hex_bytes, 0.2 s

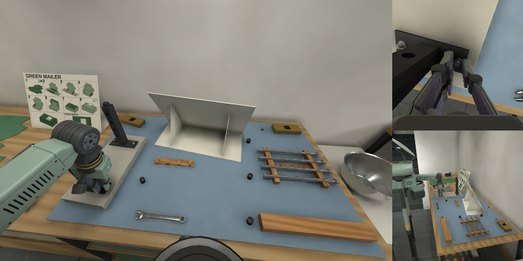R -327 487 266, -18 98 3, 98 18 5, 13. Base. Camera 556, 0 66 75, 100 0 0

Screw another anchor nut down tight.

80A8077FA807800701CE1800800800
